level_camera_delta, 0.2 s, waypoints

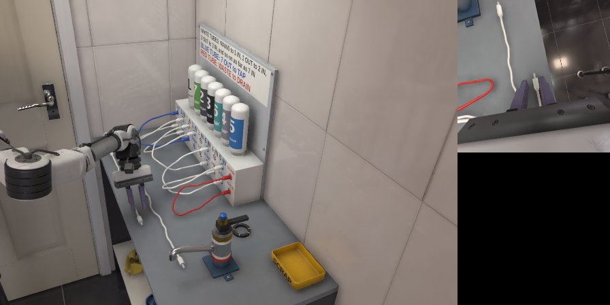R -241 797 957, 21 89 -41, -90 0 -44, 23. Base. Camera 856, 2 52 85, 100 -5 0

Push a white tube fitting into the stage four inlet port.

R498512504500500500500 B500500500
